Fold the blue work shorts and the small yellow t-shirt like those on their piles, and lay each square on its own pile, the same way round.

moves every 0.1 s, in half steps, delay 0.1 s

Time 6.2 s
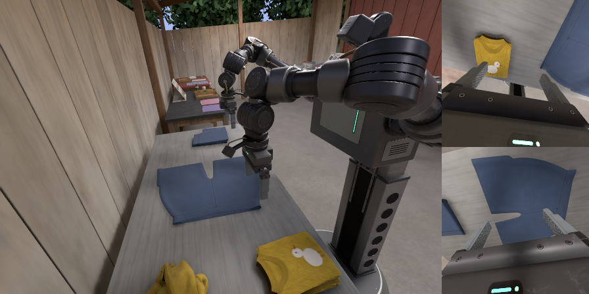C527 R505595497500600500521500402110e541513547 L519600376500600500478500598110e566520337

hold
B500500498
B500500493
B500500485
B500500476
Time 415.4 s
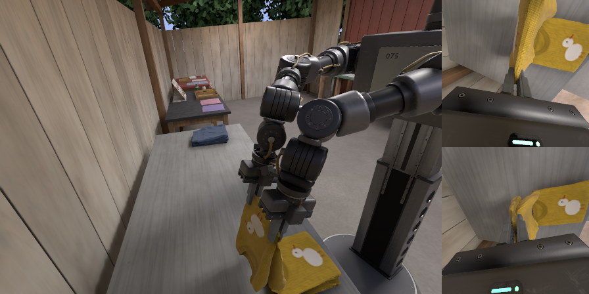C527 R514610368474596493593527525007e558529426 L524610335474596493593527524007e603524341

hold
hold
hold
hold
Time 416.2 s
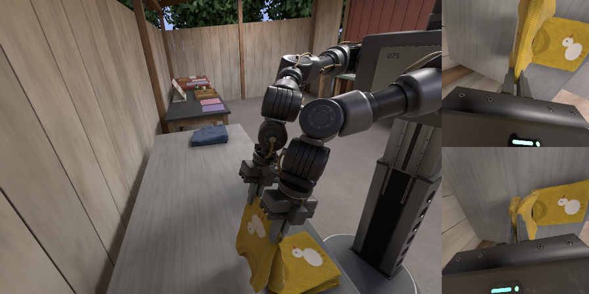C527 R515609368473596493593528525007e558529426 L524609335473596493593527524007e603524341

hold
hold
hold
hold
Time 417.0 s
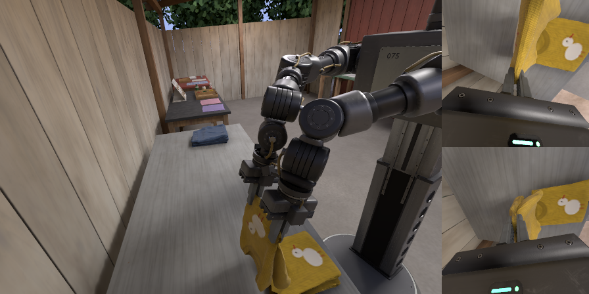C527 R515609368473596493593528525007e558529426 L524610335474596493593527524007e603524341

hold
hold
hold
hold
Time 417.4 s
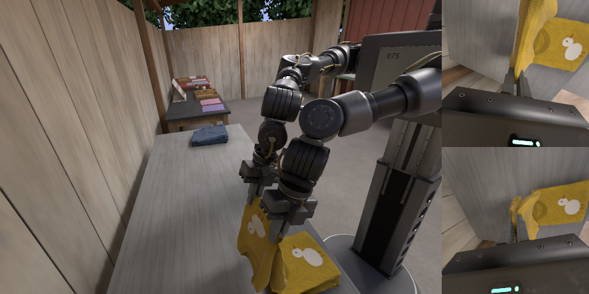C527 R515609368473596493593528525007e558529426 L524610335474596493593527524007e603524341

hold
hold
R499500497499498504500 L499500497499498504500
R495500496497498510500 L495500496497498510500
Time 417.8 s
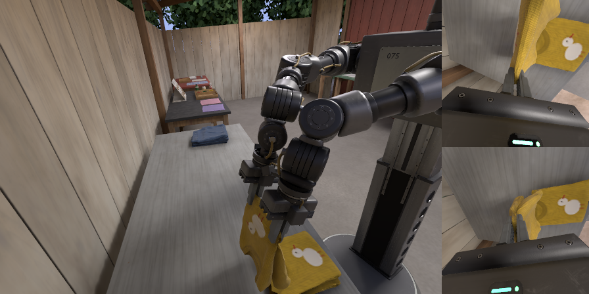C527 R515609368473596493593528525007e558529426 L524610335474596493593527524007e603524341

R492502493496498511500 L492502493496498511500
R488504490496498511500 L490502491496498511500
R485506487497498510500 L489504488498496512500
R485506487497498510500 L487506488498496512500
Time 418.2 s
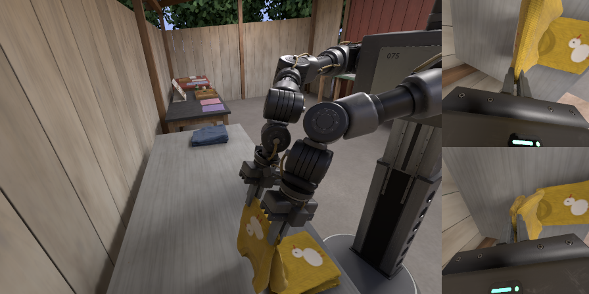C527 R513610366467594490590535526007e556530428 L522610334467594491591534525007e604524337

R486506485496498511500 L488508486497496510500
R487508488498498512500 L487508488497498510500
R488508490496498511500 L488508490496498511500
R489508494497498510500 L490508493496498511500
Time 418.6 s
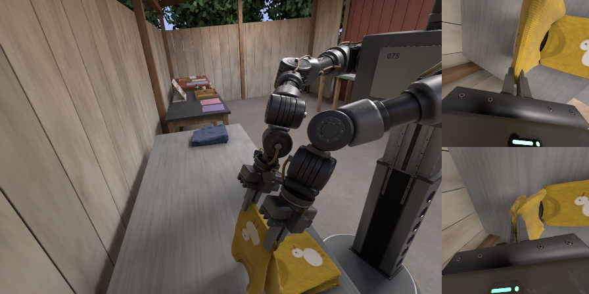C527 R510612363460591488587542526007e558532426 L520612331461591488587541526007e605526334

R490510497497498510500 L493510496497498510500
R492514498497500510500 L492514498497498510500
R492516498498500508500 L494516498498500508500
R494518498498500508500 L494518498498500508500
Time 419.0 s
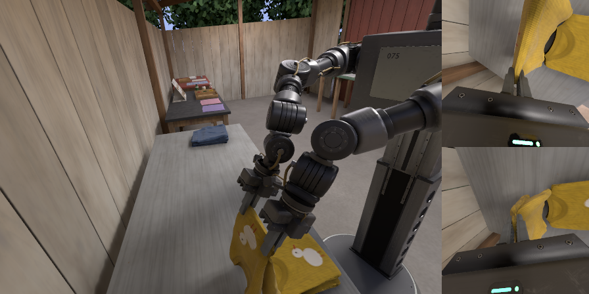C527 R508614362454588486584548526007e557534427 L518614330454588486584548526007e606528332

R496518499498500508500 L496518499498500508500
R498518499498500508500 L498520499498500508500e506526487
R500520500 L498520499498500506500
R500522500 L501522498
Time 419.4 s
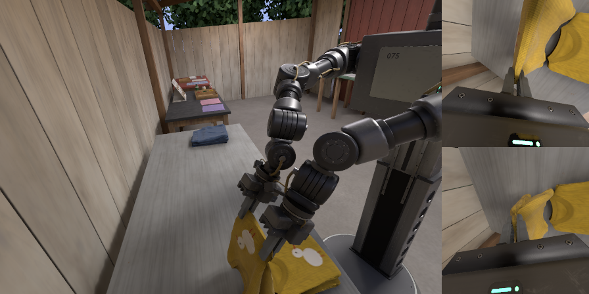C527 R507618362450585485581553525007e557537428 L517618330450585484581552525007e607532331

R500522500499500502500 L500522500499500504500
R500520500499500504500 L500520500
R502518501 L502516501
R502510501 L500510500499500502500
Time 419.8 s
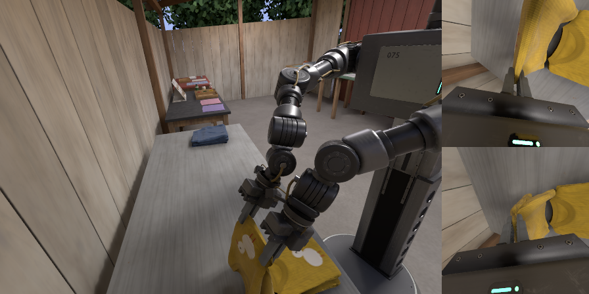C527 R507623362448584484581554524007e558540428 L517623330448584484580554525007e607536330

R502504501499500502500
hold
hold
hold
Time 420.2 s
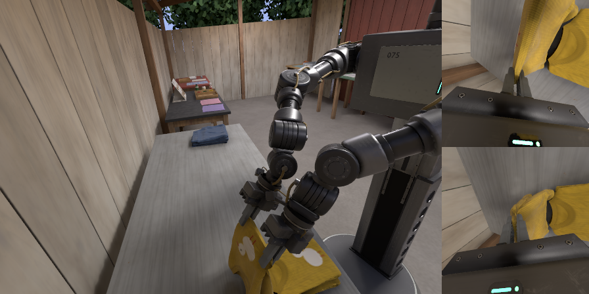C527 R507624362448584484580555524007e558541428 L517624330448584484580555524007e607537331

hold
hold
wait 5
R504498501499500502500 L504500501499500502500
R507498504 L510500503499500504500
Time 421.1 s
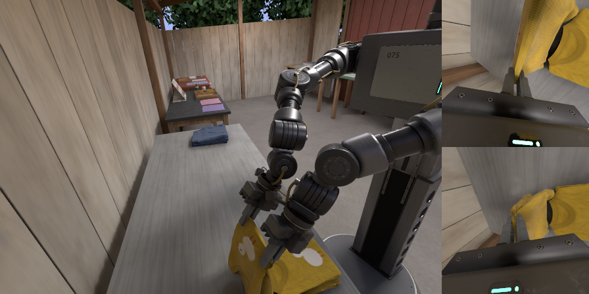C527 R507624362448584484580555524007e558541428 L517624330448584484580555525007e607537331

R513500506499500504500 L515500505
R517500505 L519498506501500504500
R523500507501500504500 L523498507
R524500510 L527500508499500504500
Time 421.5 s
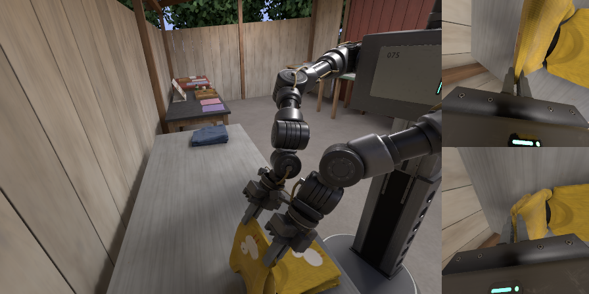C527 R510624363446583483579556524007e556541430 L520625330446583483579556524007e609536327

R527500508499498504500 L527502508
R527500508 L527502508499500504500
R526502510499500504500 L527502508
R524504510 L527502508499500504500e510490482
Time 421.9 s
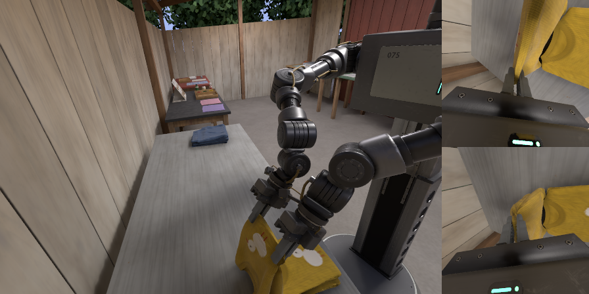C527 R515625365444581483578558524007e554541432 L525625332444581483578558524007e612535322

R527506508499500504500e501498498 L527504508499500504500
R527506508e500500500 L527506507499500504500
R527506507499500504500e500500500 L527506507499500504500
R527508508499500504500e499506502 L527508508499500504500
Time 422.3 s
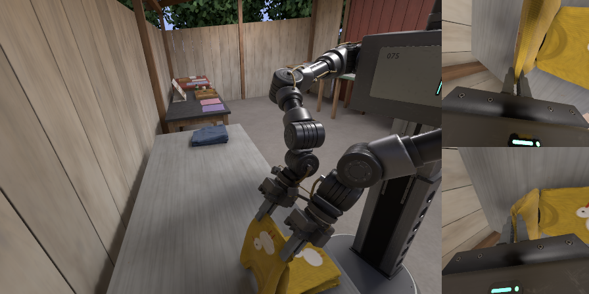C527 R520626366442580482576560523007e554541433 L531626334442580482576560524007e614534318

R527506508 L525508508499500504500
R524508510501500504500 L525508508499500504500
R523510507 L525510508499500504500
R523510507499500504500 L523510507499500504500
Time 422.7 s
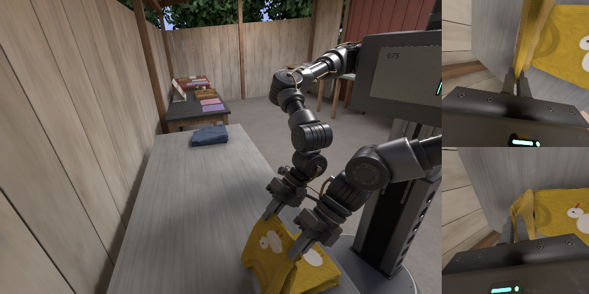C527 R526627368441578482575562523007e554542433 L536627336440578482575562523007e616534315

R523510507499500504500 L521510507499500504500
R523512507499500504500 L523512507499500504500
R523514507499500504500 L523514507499500504500
R523514507499500504500 L523514507499500504500e512520487
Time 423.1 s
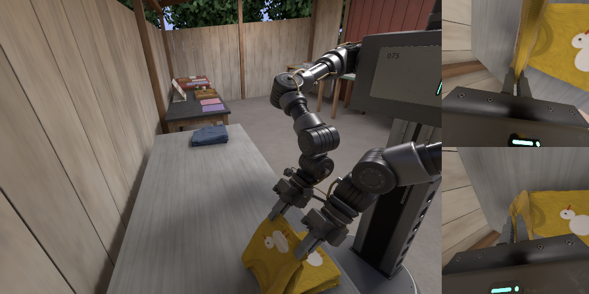C527 R531630369439577481573564523007e555544432 L541630337438577481573564522007e618536313

R523516507499500504500 L523514505499500504500e518528483
R523516507498500506500 L523516505499500504500e516524484
R519512506 L517512505500500506500e512518489
R511508504499500504500 L513510504499500504500
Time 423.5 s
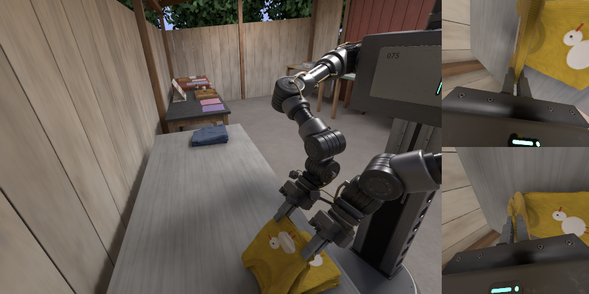C527 R536633371437575480571566522007e556548432 L546633338437575481572566522007e621541310

R505504504
hold
hold
hold
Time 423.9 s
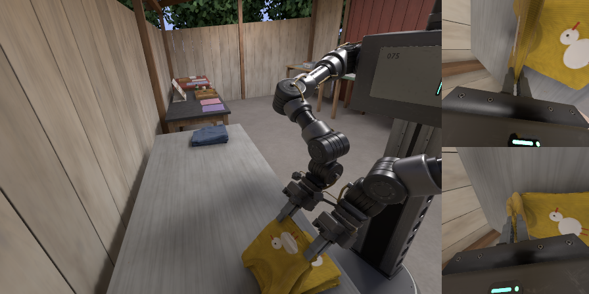C527 R537634371435574480570568522007e557549431 L547634339436574480571567522007e621542310

hold
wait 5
L502500501499500502500
R504500501499500502500 L504500501
R510500503499500504500 L510500503499500504500
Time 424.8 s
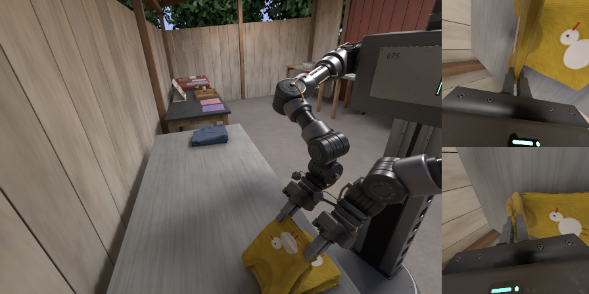C527 R537634371435574480570568522007e557549431 L547634339435574480570568522007e621542310

R517502505501500504500 L515500505
R522502505501500504500 L521502507499500504500
R523504505499500504500 L523502507499500504500
R523506507499500504500 L523504505498498506500
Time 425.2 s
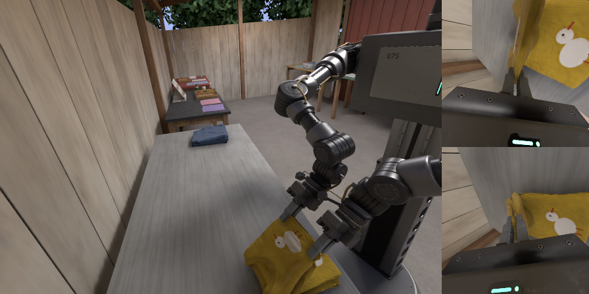C527 R541635372434572480569569522007e558551430 L551635340434572480569569521007e622543309

R523508507499500504500 L521508507
R521510507499500504500 L521512507499500504500e512516489
R519512506499500504500 L519512506499500504500e516524490
R519514506499500504500 L519514506499500504500e516526490
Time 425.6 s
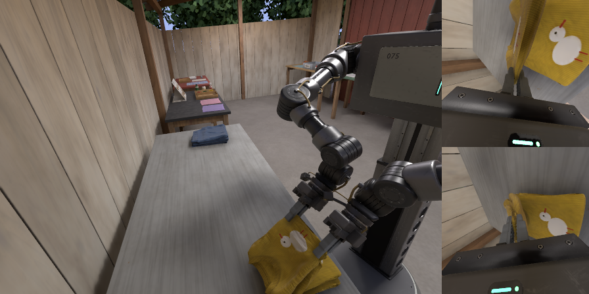C527 R545637374432570479567571521007e560554429 L555637341432570479567571521007e624546307

R519518506499500504500 L519518506499500504500
R518520508498500506500 L519520506498500506500
R517520507e519516487 L517520505e512522495
R517522505501500504500 L517520505499500504500e519530491
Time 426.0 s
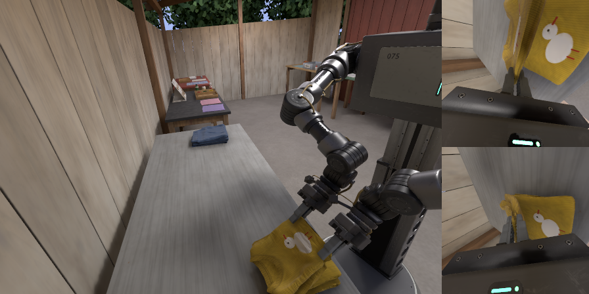C527 R549641375430568478565573520007e563558427 L559640343430568478565573520007e627550306

R516522503501500504500 L517522505499500504500e514526496
R517524505499500504500 L517524505498500506500e508524502
R515524507499500504500 L513524504e508524502
R511524506499500504500 L511526506499500504500e508522502
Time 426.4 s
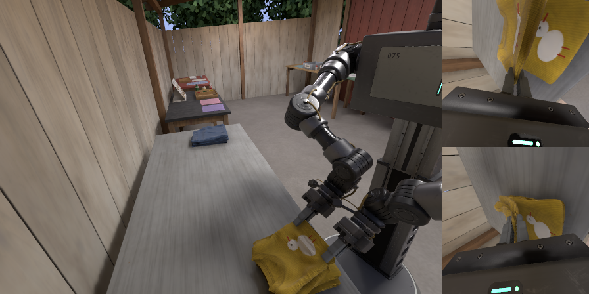C527 R553646376428566478563575520007e566562425 L563645344428566478563575520007e629556306

R511524504 L511524504e505520506
R511524504499500502500 L511524504499500504500e505520506
R511526504 L510524503e505520506
R511526504499500502500 L510526503e504520508
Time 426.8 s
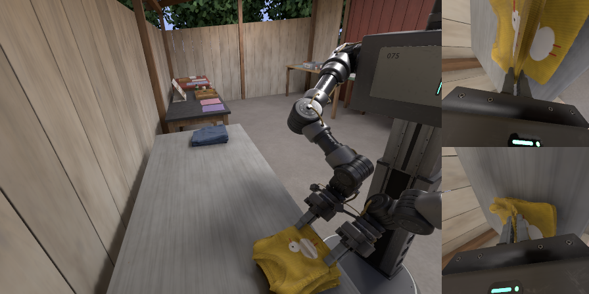C527 R555651377427565478562576520007e569566425 L565651344427565477562576519007e631561306

R508524502 L508524502499500502500e504520508
R507522504499500502500e508524509 L507520504e505520506
R505516504499500502500e504526514 L505516504e507518504
R502510501e500518513 L504510501499500502500e506514502
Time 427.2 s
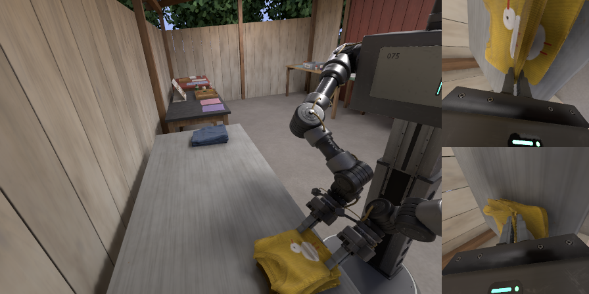C527 R557656377427564478561577519007e572570425 L567656345427564477561577519007e632566308

R502504501 Le504508501
hold
hold
hold
hold
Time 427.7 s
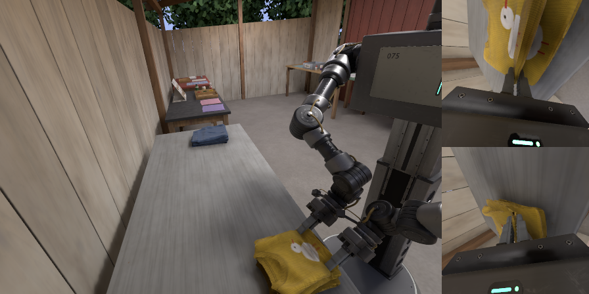C527 R557657377426564478561577519007e572573427 L567657345426564477561577519007e633568308

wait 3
R502500501499500502500 L502500501
R504502501e500510508 L503502503e507510498
R506502502e500516513 L505504504e514514496
R508504502e500516515 L508504502e514514496
R508502502e501514511 L506502502e509510497
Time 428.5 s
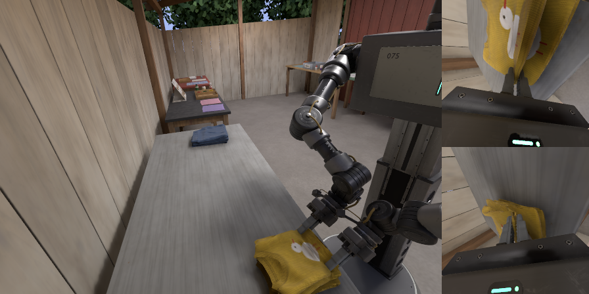C527 R558657378426564478561577519007e572575428 L568657345426564477561577519007e635569308

R506502502e499512510 L504502501e509508497
L504502501e507506498
hold
L500500500
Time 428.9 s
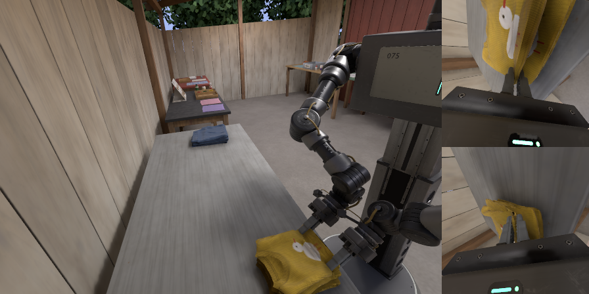C527 R559658378426564478561577519007e572577430 L569658346426564477561577519007e637571307

hold
hold
R500498500498500499507 L500498500500502500510
R500498500498500499509e495506509 Le509506497
R499498502500500500500e496510513 L500498500
